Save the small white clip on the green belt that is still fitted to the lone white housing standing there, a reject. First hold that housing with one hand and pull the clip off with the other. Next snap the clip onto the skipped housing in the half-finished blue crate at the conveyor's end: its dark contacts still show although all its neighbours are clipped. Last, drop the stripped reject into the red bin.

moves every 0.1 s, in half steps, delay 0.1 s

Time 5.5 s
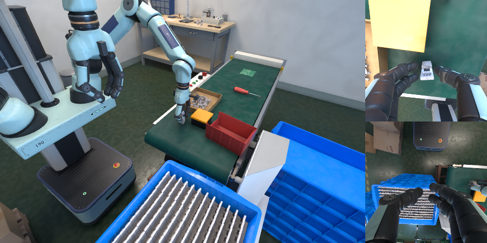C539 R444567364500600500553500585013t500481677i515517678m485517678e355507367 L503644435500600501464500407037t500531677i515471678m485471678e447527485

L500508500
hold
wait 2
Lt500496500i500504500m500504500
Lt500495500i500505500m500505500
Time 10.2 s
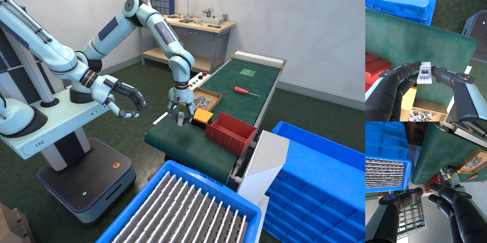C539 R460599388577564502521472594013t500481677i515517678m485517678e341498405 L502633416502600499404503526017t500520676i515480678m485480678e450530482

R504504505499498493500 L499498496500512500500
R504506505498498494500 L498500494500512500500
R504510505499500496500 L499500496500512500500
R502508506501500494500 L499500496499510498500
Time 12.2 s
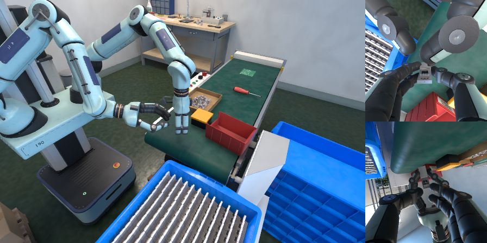C539 R485620399596528508501471596013t500481677i515517678m485517678e379532435 L502633401502600496493504600017t500520676i515480678m485480678e455538476

hold
hold
R514502501500498497500
R525502502
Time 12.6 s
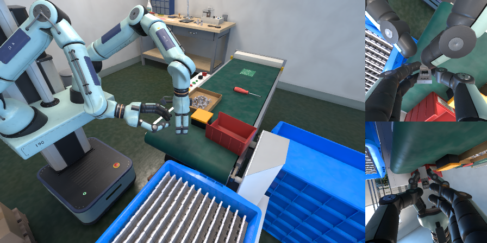C539 R487621400596527509500471596013t500481677i515517678m485517678e380533435 L502633401502600496492504600017t500520676i515480678m485480678e455538476

R530504501
R524500501
R517500502499500498500
R511500501
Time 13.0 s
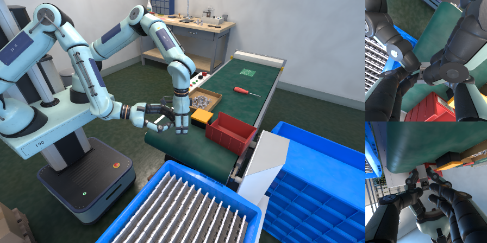C539 R491621400596526509499471596013t500481677i515517678m485517678e382535434 L502633401502600496492504600017t500520676i515480678m485480678e455538476

R506500501
hold
R500500500
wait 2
R506500501501500502500
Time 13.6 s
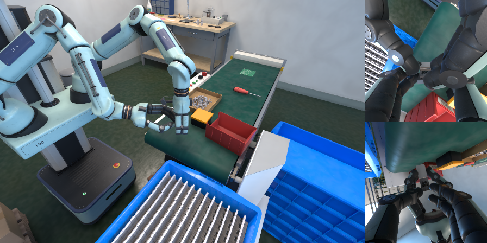C539 R492621400596526509499471596013t500481677i515517678m485517678e383536434 L502633401502600496492504600017t500520676i515480678m485480678e455538476

R508500501
R507498499
R504500499
hold
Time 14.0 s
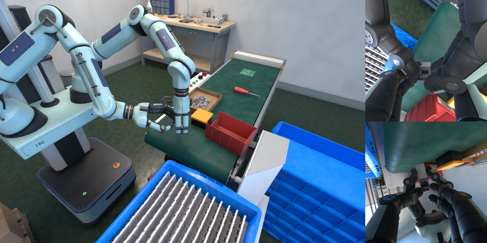C539 R494621400596527509499471596013t500481677i515517678m485517678e383536434 L502633401502600496492504600017t500520676i515480678m485480678e455538476

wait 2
Rt500502500i500499500m500499500
Rt500505500i500496500m500496500
Rt500505500
Rt500505500i500496500m500496500
Rt500505500i500496500m500496500
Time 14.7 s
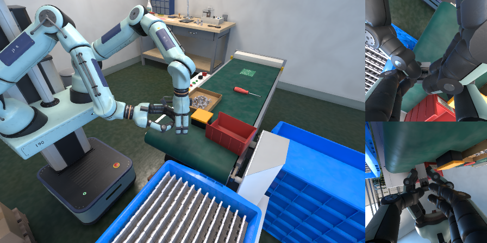C539 R494621400596527509499471596004t500486677i515513678m485513678e383536434 L502633401502600496492504600017t500520676i515480678m485480678e455538476

Rt500505500i500496500m500496500
Ri500496500m500496500
Ri500496500m500496500
Rt500504498i500498499m500498499
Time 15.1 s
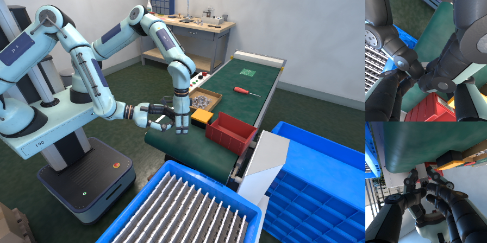C539 R494621400596527509500471596000t500491677i515509678m485509678e383536434 L502633401502600496492504600017t500520676i515481678m485480678e455538476

Rt500508497i500495498m500496498
Rt500511495i500493497m500494497
hold
R501498502i500492496m500495498
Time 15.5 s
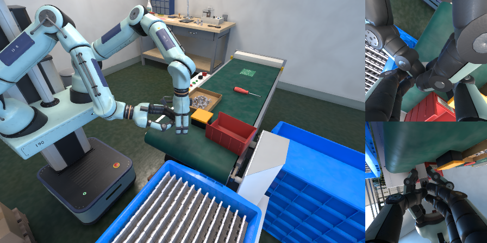C539 R494621400596527509500471596000t500493676i515510678m485506676e383536434 L502633401502600496492505600017t500520676i515481678m485480678e455538476

R501496502t500510495i500491496
hold
R500494500t500511495m500495498
R500494500500500500500
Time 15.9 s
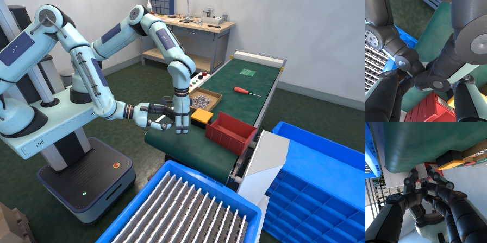C539 R494621400596527509500471596000t500493676i515510678m485505676e383536434 L502632401502600495492505600017t500520676i515481678m485480678e455538476

R500494500
R501494502
R500494500i500491496
R500494500
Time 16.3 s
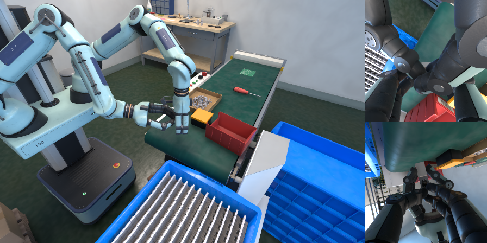C539 R494620400596527509500471596000t500493676i515510678m485505676e382535434 L502633401501600496492505600017t500520676i515481678m485480678e455538476

R499494498
R500494500
R502494499
R500496500e498502507
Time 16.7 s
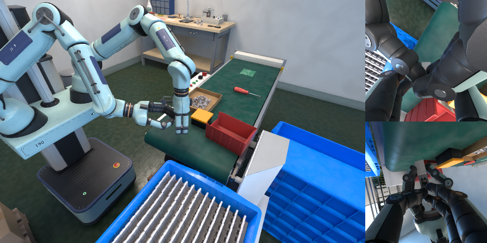C539 R494618400596527509500471596000t500493676i515510678m485505676e381534434 L502633401502600496492504600017t500520676i515481678m485480678e455538476

hold
hold
hold
R500502497
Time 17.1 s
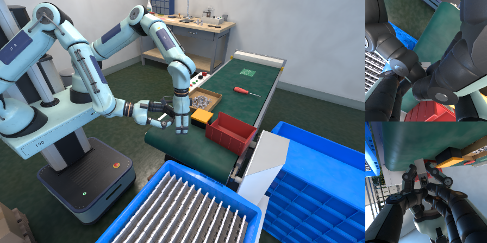C539 R494618400596527509500471596000t500493676i515510678m485505676e381534434 L502633401502600496492504600017t500520676i515481678m485480678e455538476

R499504496498500501500
R500508497
R500508500
R500510500
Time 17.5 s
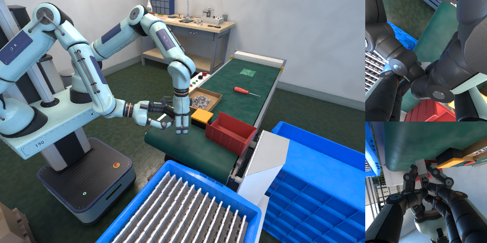C539 R494619400596528508500472596000t500494676i515510678m485505676e382535434 L502633401502600496492504600017t500520676i515481678m485480678e455539476

R499510498
Rt500510495
R500502500
hold
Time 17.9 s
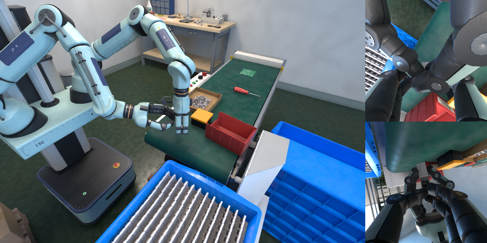C539 R494620400596528508500472596000t500494676i515510678m485505676e383536434 L502633401502600496492504600017t500520676i515481678m485480678e455538476

hold
hold
R501500502486500499500
R501500504473500499500
R501500507470500499500
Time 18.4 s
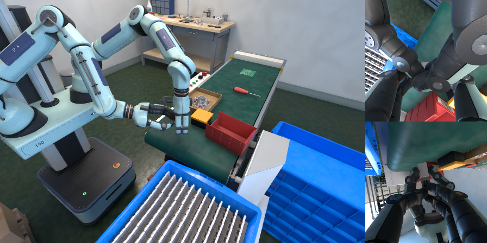C539 R494621400596528506499481598000t500494676i515510678m485505676e382538439 L502633401502600496492504600017t500520676i515481678m485480678e455538476

R501498504473502499500
R501498502483502498500
hold
R500500500
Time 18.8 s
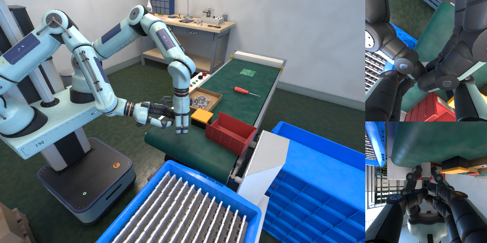C539 R494620400596528502500494600000t500494676i515510678m485505676e380541445 L502633401502600496492504600017t500520676i515481678m485480678e455538476

hold
hold
R500502500
R500504500
hold
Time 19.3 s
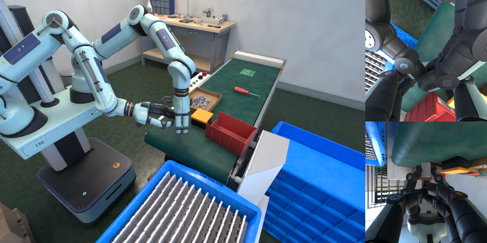C539 R494621400596528502500494600000t500494676i515510678m485505676e380542445 L502633401501600496492504600017t500520676i515481678m485480678e455538476

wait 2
Rt500508495i500491496m500497498
Rt500500498i500497498m500503500
Rt500491500i500504499m500509501
Rt500489501i500506500m500511502
